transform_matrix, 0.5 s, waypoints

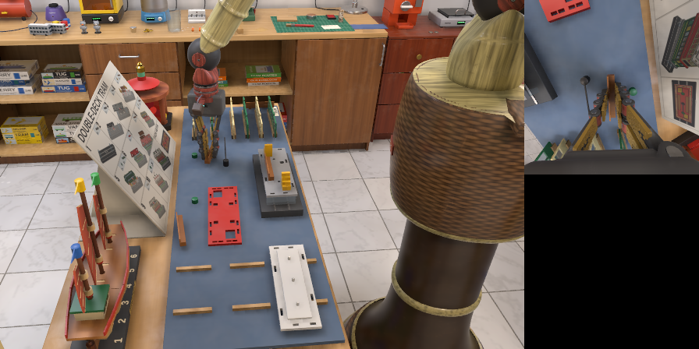R 689 -30 34, 0 1 -100, 100 4 0, 13. Base. Camera 362 1057 711, 13 -82 -56, -99 -17 1
matrix: -0.040 0.999 -0.001 0.689 0.999 0.040 0.008 -0.030 0.008 -0.001 -1.000 0.034; gripper: 0.013
base: 0.000 0.000 0.000

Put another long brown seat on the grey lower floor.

matrix: -0.048 0.999 -0.007 0.675 0.999 0.048 0.006 -0.024 0.006 -0.006 -1.000 0.112; gripper: 0.000
